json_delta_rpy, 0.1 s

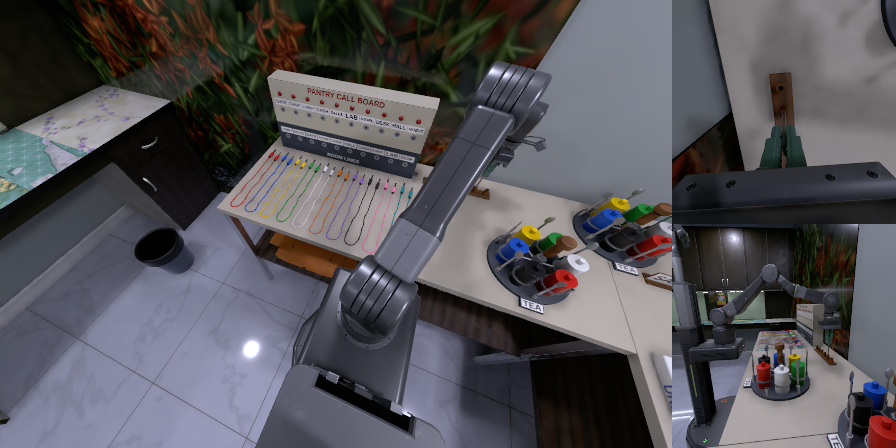R 703 -268 113, 0 0 -100, -100 -2 0, 5. Base. Camera -100 25 699, 53 21 -82, 37 -93 0

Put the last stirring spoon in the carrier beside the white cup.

{"arm": {"position": {"x": -0.4, "y": -1.9, "z": 19.5}, "rotation": {"roll": 0.0, "pitch": 0.0, "yaw": 0.9}, "grip": 0.00}}
